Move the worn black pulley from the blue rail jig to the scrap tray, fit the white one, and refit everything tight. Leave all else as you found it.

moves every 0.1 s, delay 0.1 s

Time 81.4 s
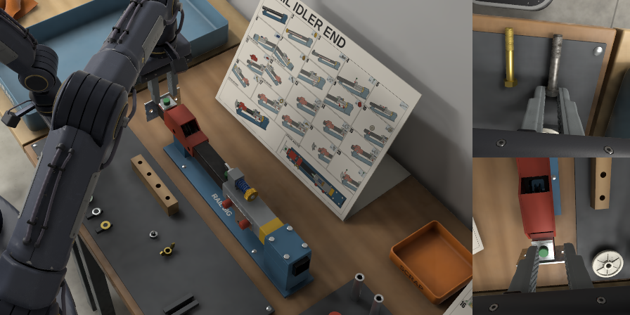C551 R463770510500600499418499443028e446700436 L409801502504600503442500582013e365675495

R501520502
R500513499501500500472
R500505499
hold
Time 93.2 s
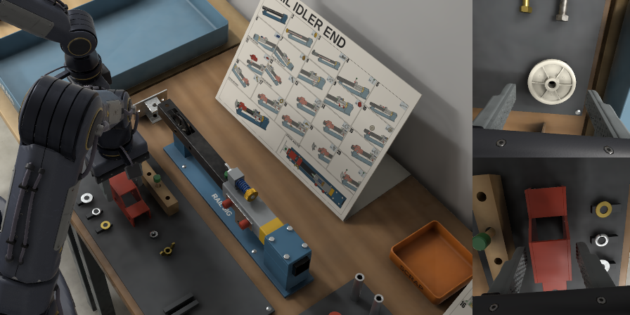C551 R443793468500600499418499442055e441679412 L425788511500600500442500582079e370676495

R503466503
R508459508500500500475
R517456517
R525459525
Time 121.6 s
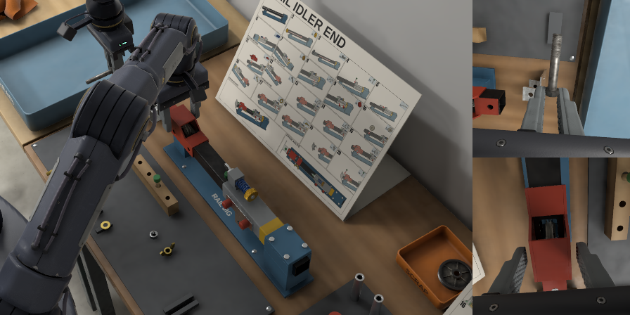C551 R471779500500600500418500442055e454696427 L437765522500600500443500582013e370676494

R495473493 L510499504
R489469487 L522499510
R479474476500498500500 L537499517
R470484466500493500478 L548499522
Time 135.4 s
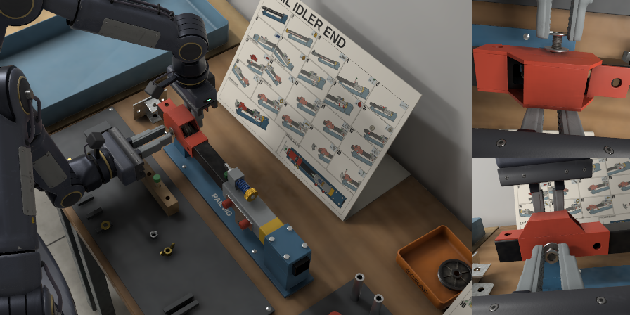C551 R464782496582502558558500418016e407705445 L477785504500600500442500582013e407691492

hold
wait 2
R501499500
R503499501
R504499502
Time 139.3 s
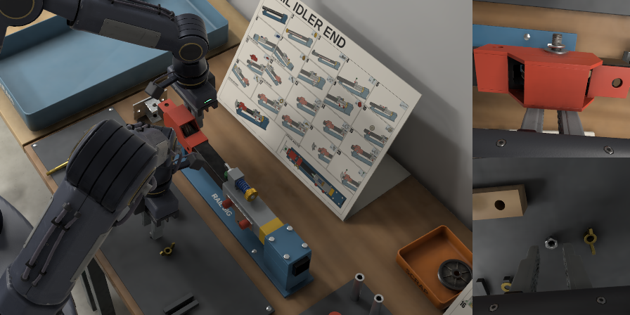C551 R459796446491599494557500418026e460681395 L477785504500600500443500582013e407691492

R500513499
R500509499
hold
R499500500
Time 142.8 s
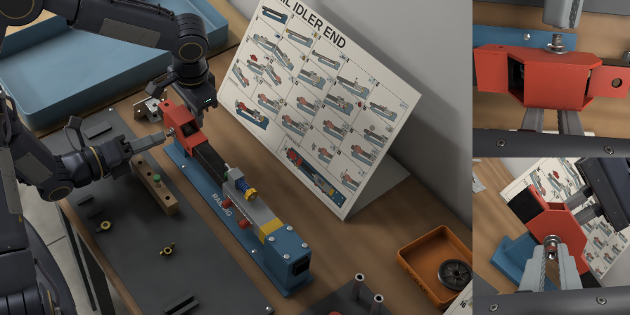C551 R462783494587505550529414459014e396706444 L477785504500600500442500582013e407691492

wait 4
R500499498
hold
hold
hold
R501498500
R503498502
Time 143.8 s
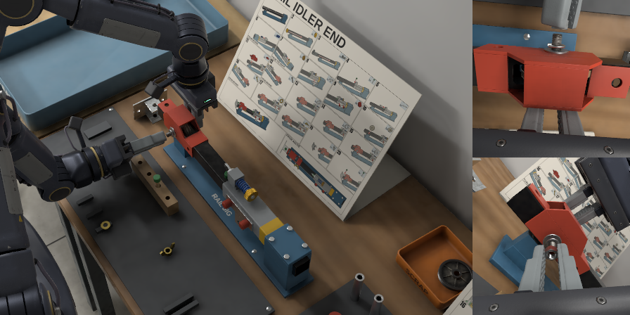C551 R462783494587505550529413459014e397706444 L477785504500600500442500582013e407691492

R504498502
R503499501
hold
R502499500
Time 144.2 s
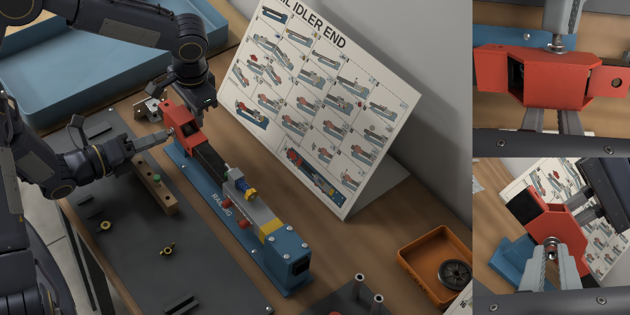C551 R463783495587505550529413459014e397706444 L477785504501600500442500582013e407691492

hold
hold
hold
R503498499
hold
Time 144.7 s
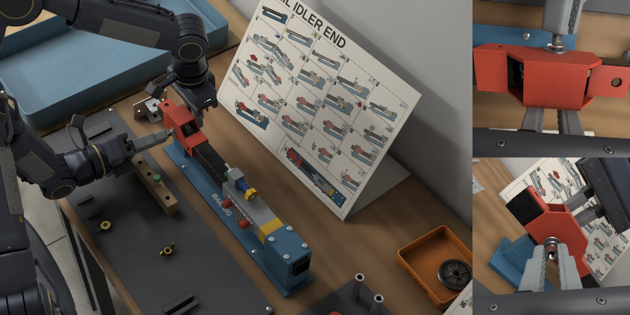C551 R463783495587505550529413459014e397706444 L477785504501600500442500582013e407691492

R502498499
R501498500
R501498501
hold
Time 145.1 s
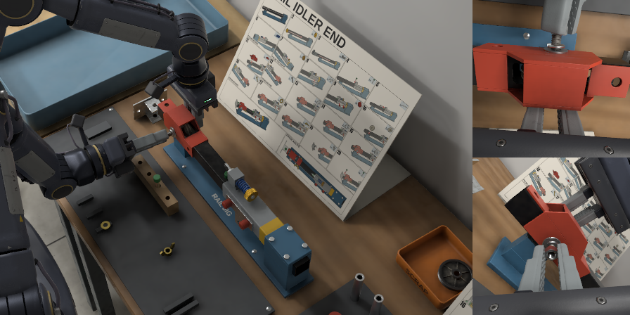C551 R463783495587505550529413459014e397706444 L477785504501600500442500582013e407691492

R501499501
R501500500
hold
R502500499
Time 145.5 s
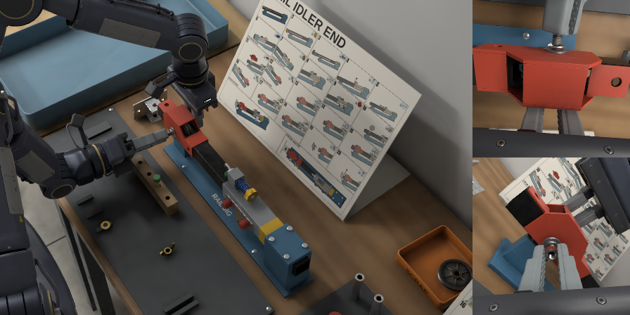C551 R463783495587505550529413459014e397706444 L477785505501600500442500582013e407691492

hold
R503499498
hold
R502498499500500500500
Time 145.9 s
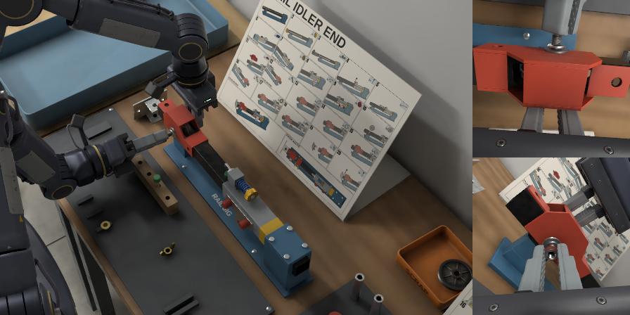C551 R463783495587505550529413459014e397706444 L477785504501600500442500582013e407691492

R501498500
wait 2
R502499499
R503499498
R503498499
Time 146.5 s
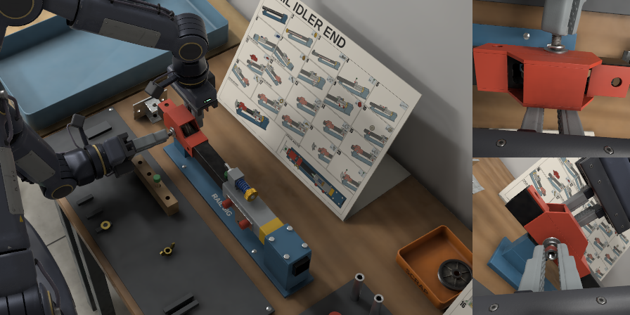C551 R463783495586506550529413459014e397706444 L477785504501600500442500582013e407691492

R502497499
R501497500
R499498501
R498499501
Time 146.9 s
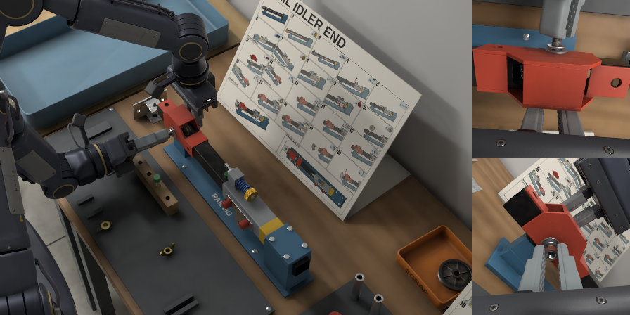C551 R464782495587506550529413459014e398705444 L477785504500600500442500582013e407691492

R498500501
R498501500
R499502499
hold
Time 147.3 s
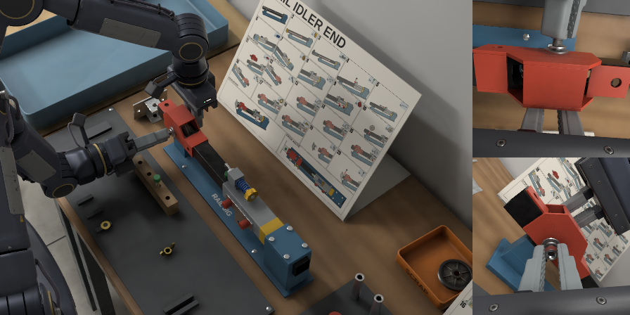C551 R463783495587505549529413459014e398706444 L477785504500600500443500582013e407691492

R500500498
R501499497
R501498497
R500498498
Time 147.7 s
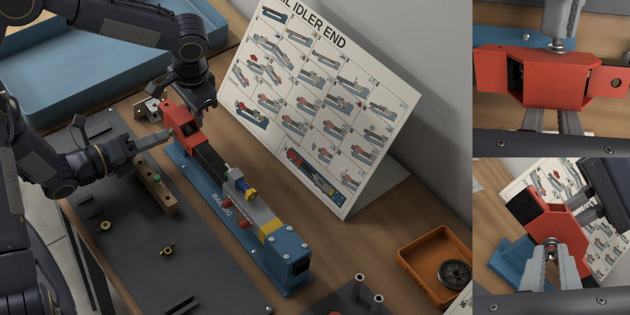C551 R464783495586505550529413459014e398706444 L477785504500600500442500582013e407691492

R499498500
hold
hold
R499499499
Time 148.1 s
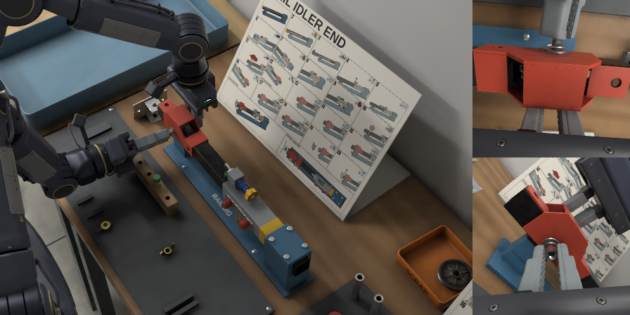C551 R464783495587505550529413459014e398706444 L477785504500600500443500582013e407691493

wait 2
R500499499
R501499500
R502499500
R502499500503500502500
R501499500516500511500
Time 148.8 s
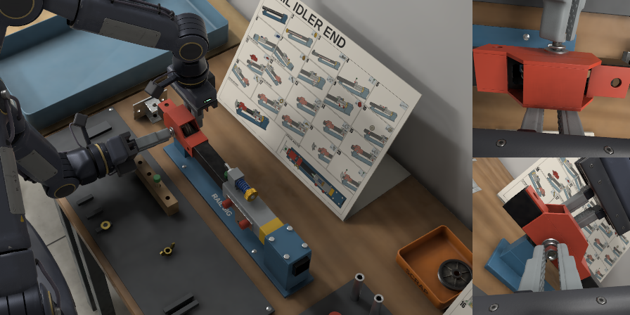C551 R464783496587505550529414459014e398706444 L477785504500600500442500582013e407691493

R501499500530500521500
R501499500538500526500
R501499500541500528500
R501499500541500528500
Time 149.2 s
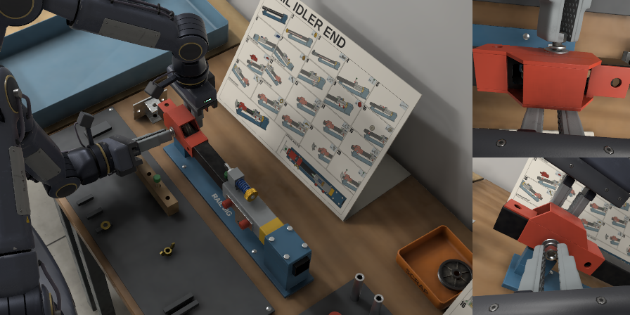C551 R464783496584509553552457426014e405702443 L477785504500600500442500582013e407691492

R500499499538500526500
R500499499525500517500
R499499498
R498499498
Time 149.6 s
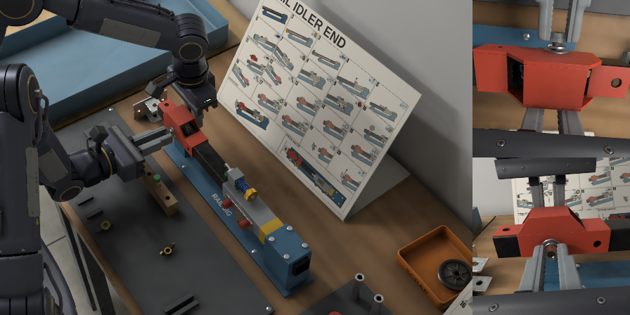C551 R464783496581511557557500418014e411701443 L477785504500600500442500582013e407691492

R497499497
hold
hold
R498499498
R499499499500500500510
R499499499500500500505
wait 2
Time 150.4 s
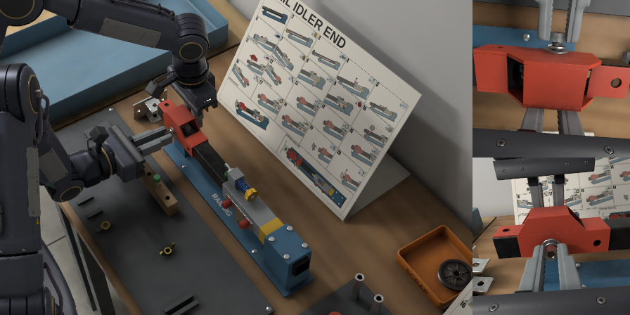C551 R464783496581511557558500418016e411700443 L477785504500600500442500582013e407691493

R499498499
R499493502501500499500
R498490505
R498503504501500499500
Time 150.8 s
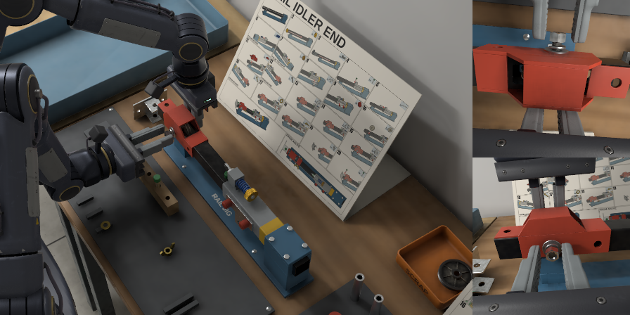C551 R464781496581510557557500418021e411700442 L477785504500600500442500582013e407691492

R498518501
R501520496
R504508493
R505488492
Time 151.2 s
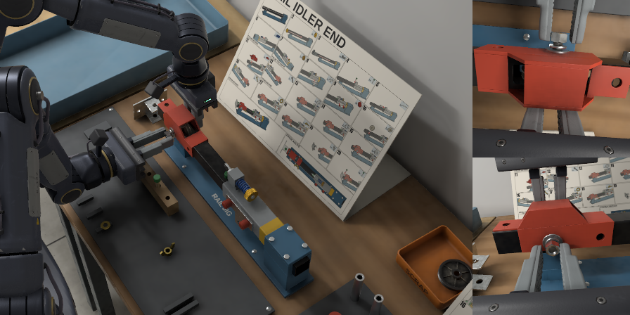C551 R464786496582509557557500418019e411704445 L477785504500600500443500582013e407691492

R502475496
R497479502
R495491506
R494511506
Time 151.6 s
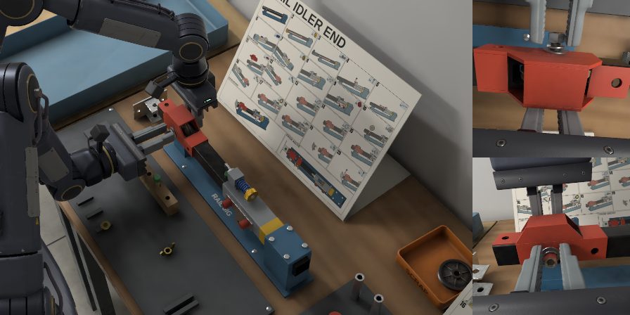C551 R464779496581509557558500418019e411699441 L477785504500600500442500582013e407691493

R498523502
R501521496
R504507492
R504488492
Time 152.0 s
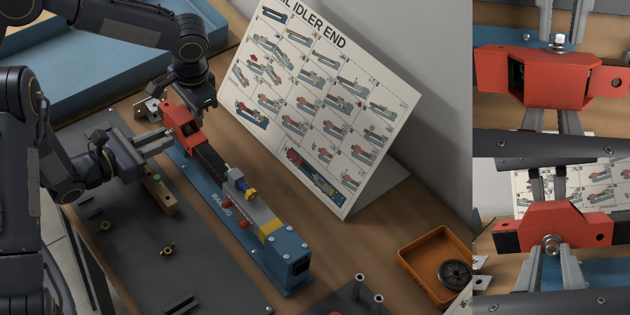C551 R464786496582509557557500418019e411704445 L477785504500600500443500582013e407691492

R502476496
R498478502
R495491506
R494510506
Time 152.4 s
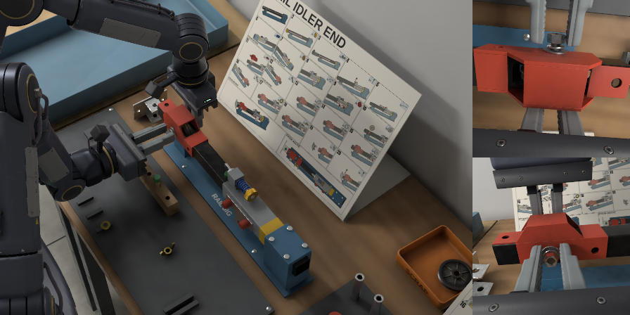C551 R465779496581509557558500418019e411699441 L477785504500600500442500582013e407691493

R497523502
R501521496
R504507493
R504488492
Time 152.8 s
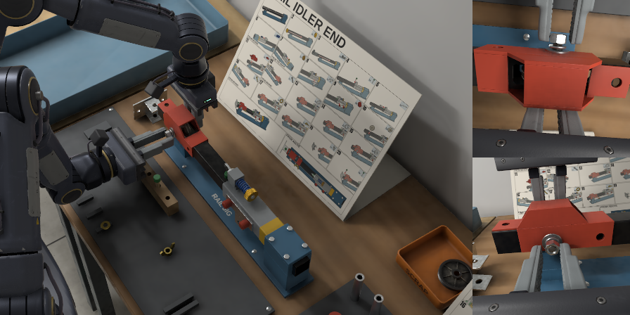C551 R465786496582509557557500418019e411704445 L477785504500600500443500582013e407691492

R502475496
R498479502
R495491506
R494511507
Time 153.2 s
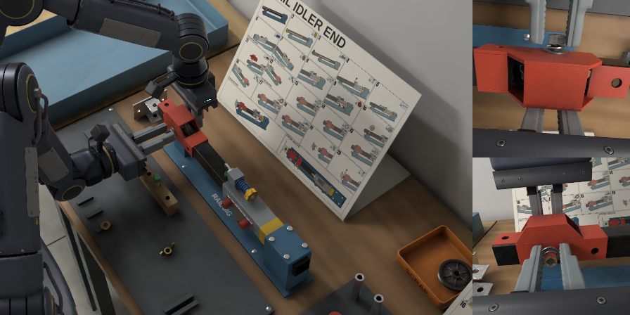C551 R465779496581509557558500418019e411699441 L477785504500600500442500582013e407691493

R498523502
R501521496
R504507493
R504487492
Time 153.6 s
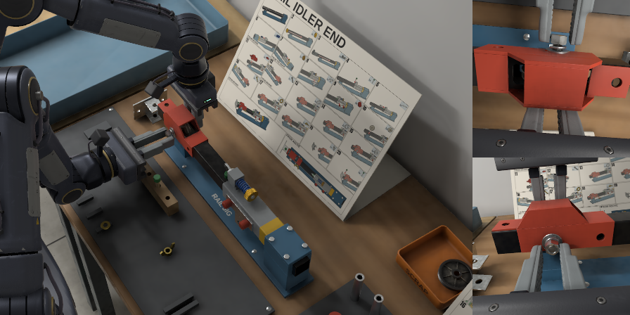C551 R465786496582509557557500418019e411704445 L477785504500600500442500582013e407691492

R502475496
R497479502
R495492506
R494511507
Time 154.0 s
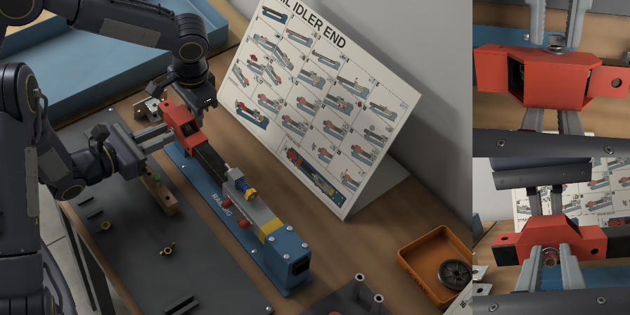C551 R465779496581509557558500418019e411699441 L477785504500600500442500582013e407691493

R498523502
R501521497
R504507492
R504488492
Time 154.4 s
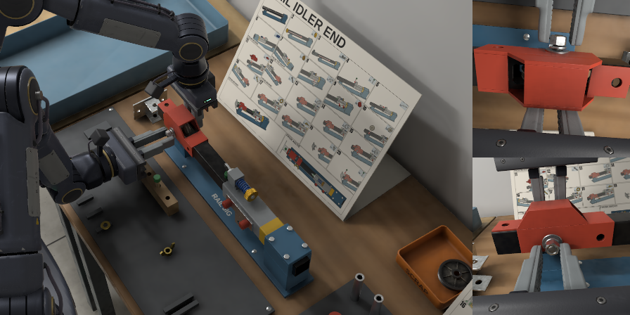C551 R465786496582509557557500418019e411704445 L477785504500600500443500582013e407691492

R502475496
R498479502
R495491506
R494511507
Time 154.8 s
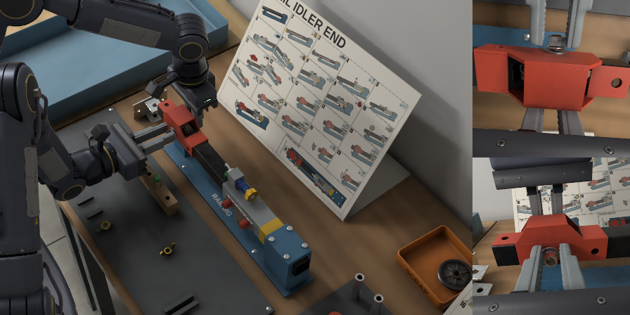C551 R465779496581509557558500418019e411699441 L477785504500600500442500582013e407691493

R497523502
R501520496
R504507493
R504488492
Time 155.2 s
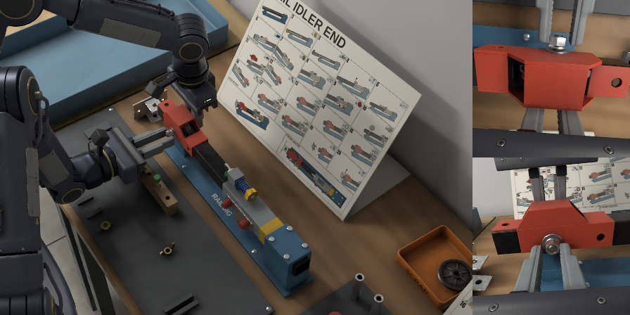C551 R465786496582509557557500418019e411704445 L477785504500600500443500582013e407691492

R502476496
R498478502
R495492507
R494511506
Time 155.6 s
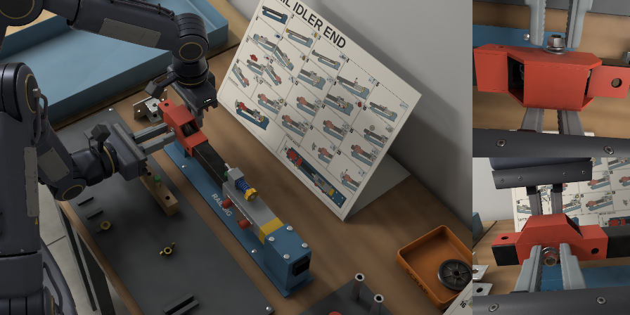C551 R465779496581509557558500418019e411699441 L477785504500600500442500582013e407691493

R498523502
R501522496
R503508493
R504488491
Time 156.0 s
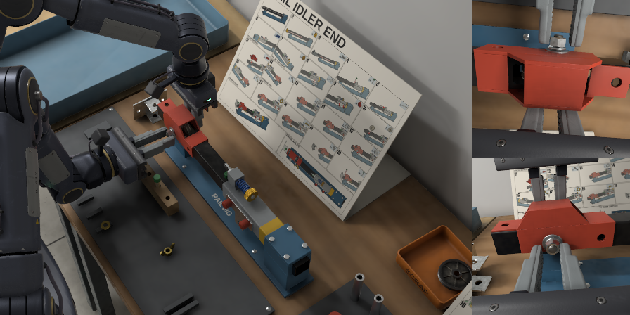C551 R465786496582509557557500418019e411705445 L477785504500600500443500582013e407691492

R502475496
R498477502
R495492507
R494511506
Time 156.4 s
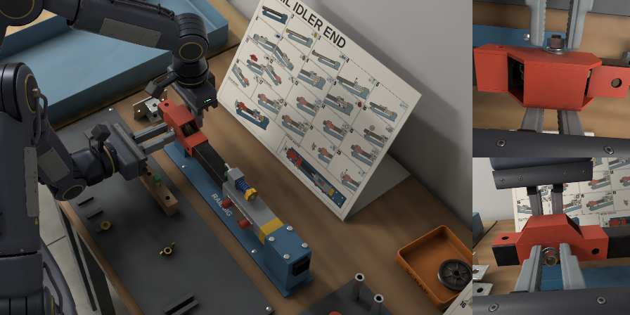C551 R465779496581509557558500418019e411699441 L477785504500600500442500582013e407691493

R498523502
R501522496
R504507492
R504488492
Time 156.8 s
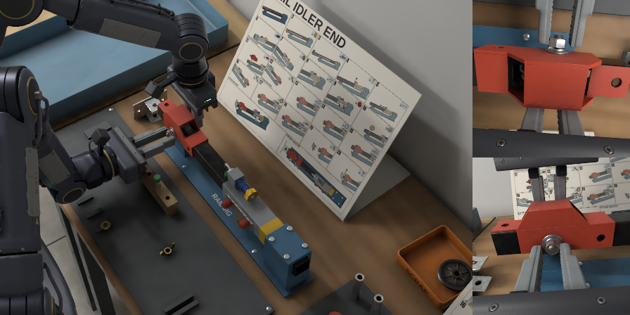C551 R465786497582509557557500418019e410705445 L477785504500600500443500582013e407691492

R502475496
R498478502
R495491507
R495511506
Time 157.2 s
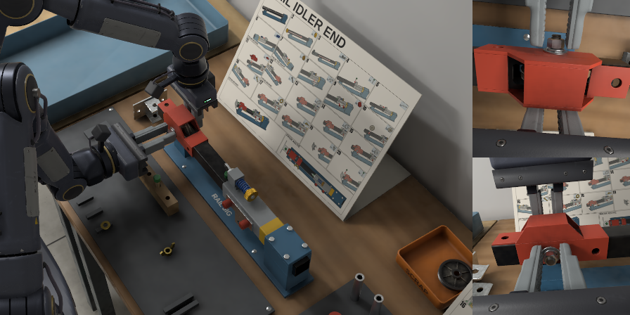C551 R465779496581509558558500418019e411699441 L477785504500600500442500582013e407691493

R497523502
R497521501
R497509502
L500500498500500500500
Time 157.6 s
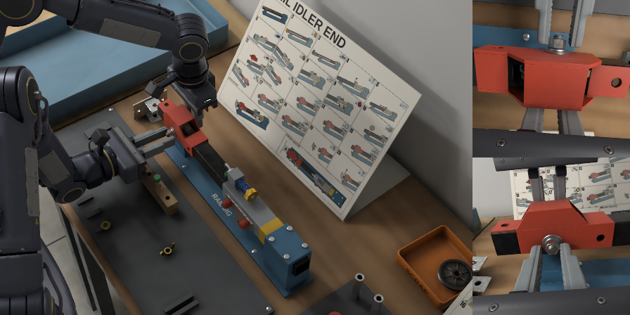C551 R465785497582509556556500417020e410705445 L477785504500600500443500582013e407691492

hold
hold
R500501497
R503499492
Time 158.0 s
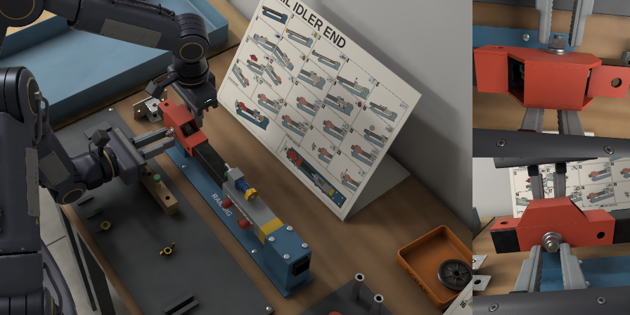C551 R465786497582508556557500418020e410705446 L477785504500600500443500582013e408691492

R504488492
R502475497
R498477503
R495491506
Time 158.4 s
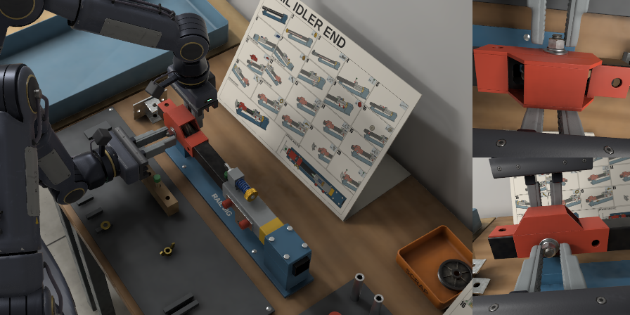C551 R465780496581509558558500418019e411699441 L477785504500600500442500582013e408691492

R495512506
R498524502
R501523496
R504507492
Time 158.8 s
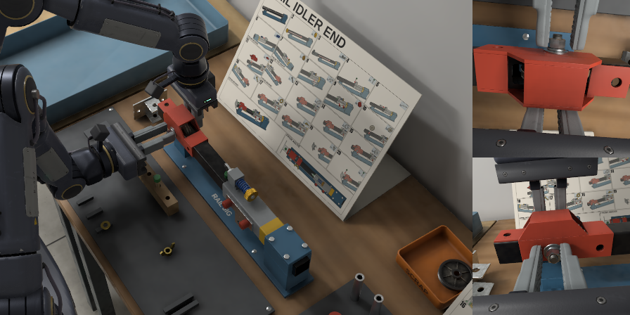C551 R465785497582509557557500418019e410705445 L477785504500600500443500582013e408691492

R504487492
R501475496
R498478502 L499499499
R495492506
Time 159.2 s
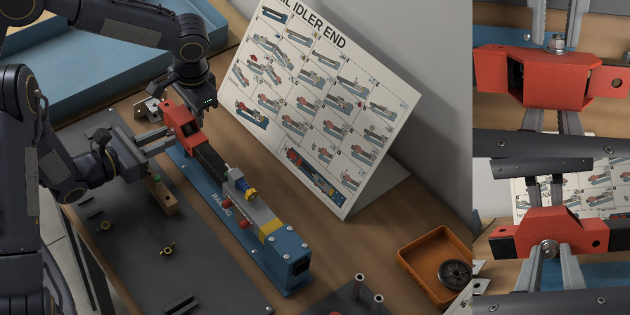C551 R466780496581509558558500418019e411699442 L477785504500600500442500582013e408691492

R494511507
R497523502
R501525496
R504522492
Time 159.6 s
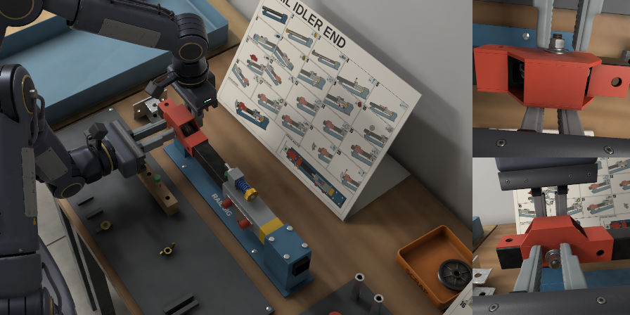C551 R465780497582504556556500417020e409704445 L477784505501600501443499582013e408691492

R505498493
R501476496
R499482499
R498498501500501501500
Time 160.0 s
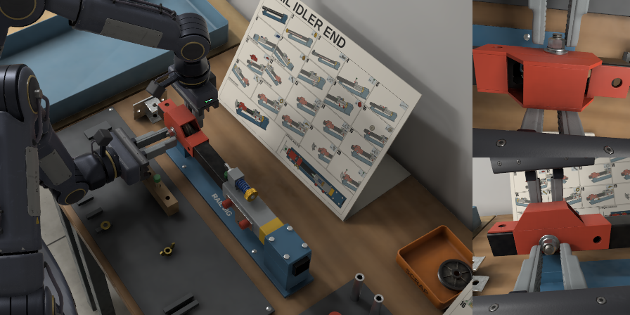C551 R466781496581510558558500419019e411700442 L477785504500600500442500582013e407691492

R498507501500500501503
hold
hold
hold
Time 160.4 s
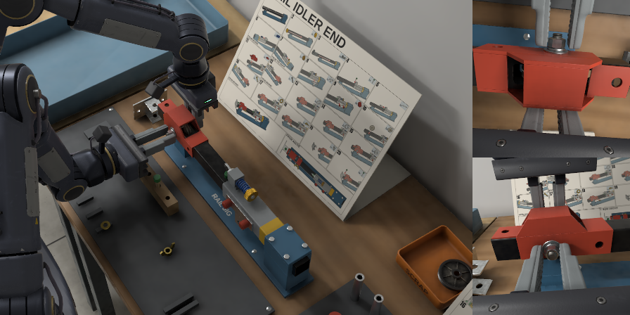C551 R465783496581510558558500419019e411701443 L477785504500600500443500582013e407691492

R499499499500500500481
hold
hold
hold
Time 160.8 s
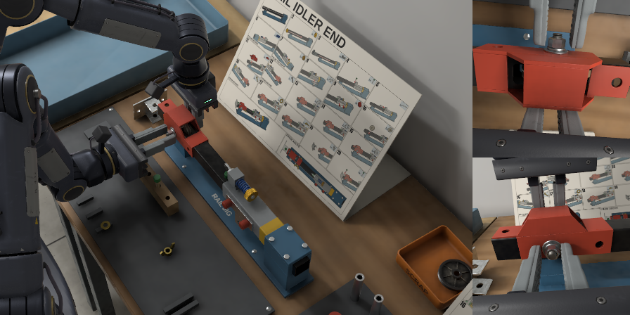C551 R465783496581511558558500419020e411701443 L477785504500600500443500582013e407691492

R500499499
hold
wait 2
R499499500515502510500
R499499500530504521500
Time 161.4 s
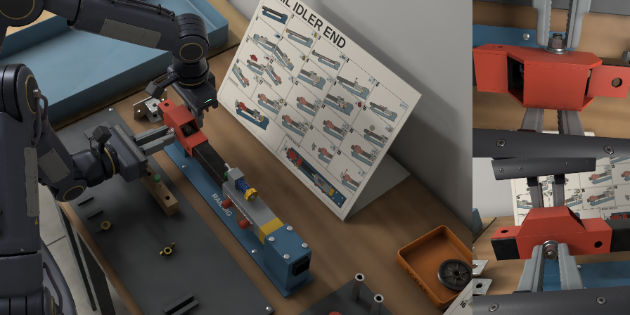C551 R465783496581511557558500418015e411701443 L477785504500600500443500582013e407691492

R499499499538505527500
R500499499536504525500
R499499500524503516500
hold
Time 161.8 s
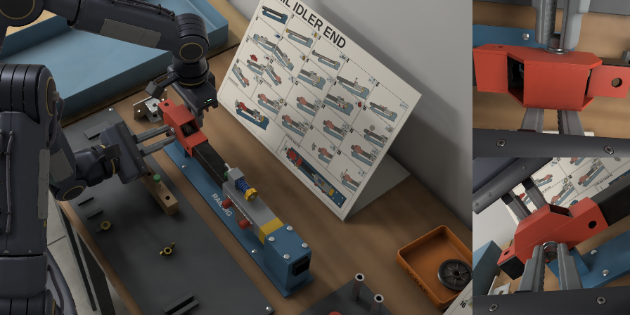C551 R465783496581511558545553428014e419701443 L477785504500600500443500582013e407691492

hold
hold
R499500499518502512500
R499500499533504522500
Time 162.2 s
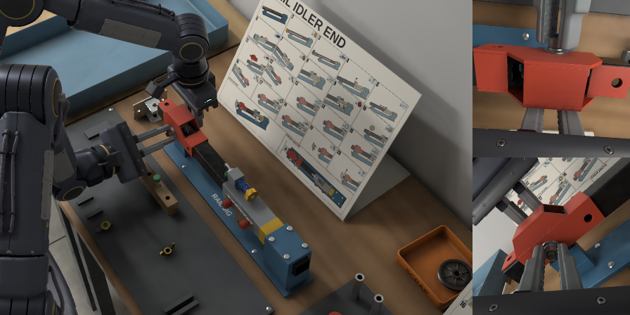C551 R465783496581510557540562432014e421701443 L477785505500600500443500582013e407691492

R500499499527504519500
R500499499511502508500
hold
hold
